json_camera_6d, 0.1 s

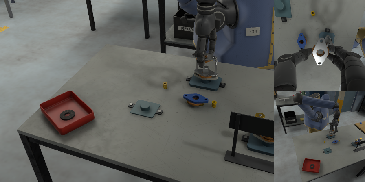R 245 -123 1195, 9 81 59, 42 -56 71, 46, tips 0 -34 177, 15 36 179, -15 35 179. Base. Camera 773, -8 -80 -59
{"arm": {"position": [0.245, -0.123, 1.195], "rotation": [-0.906, -0.182, 0.383, 0.415, -0.564, 0.714], "gripper": 0.046, "thumb": [0.000, -0.034, 0.177], "index": [0.015, 0.036, 0.179], "middle": [-0.015, 0.035, 0.179]}, "base": [0.000, 0.000, 0.000]}

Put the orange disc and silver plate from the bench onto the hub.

{"arm": {"position": [0.258, -0.139, 1.215], "rotation": [-0.906, -0.182, 0.383, 0.414, -0.573, 0.708], "gripper": 0.032, "thumb": [0.000, -0.020, 0.173], "index": [0.015, 0.026, 0.177], "middle": [-0.015, 0.025, 0.177]}, "base": [0.000, 0.000, 0.000]}
